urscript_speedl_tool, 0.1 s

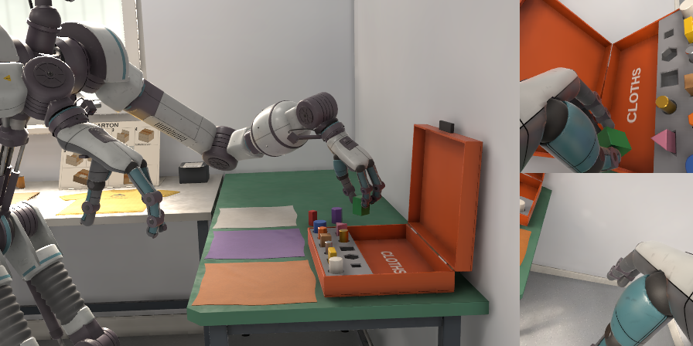R -242 238 914, 0 100 0, 91 0 -41, 119, tips 21 -14 152, 30 130 154, 6 130 155. L 242 328 1386, 21 96 16, -60 -1 80, 25, tips 22 -33 153, 30 -78 155, 5 -79 155. Camera 461, -1 18 98, 100 4 0

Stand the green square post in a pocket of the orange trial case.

speedl(in_tool([0.000, 0.000, 0.000, 0.00, 0.00, 0.00]), a=5) # right
rq_move(0) # right
set_thumb([0.000, 0.000, 0.000]) # right
set_index([0.000, 0.000, 0.000]) # right
set_middle([0.000, 0.000, 0.000]) # right
speedl(in_tool([0.096, -0.043, -0.027, -0.26, 0.03, -0.63]), a=5) # left
rq_move(233) # left
set_thumb([0.000, 0.000, 0.000]) # left
set_index([0.000, 0.000, 0.000]) # left
set_middle([0.000, 0.000, 0.000]) # left
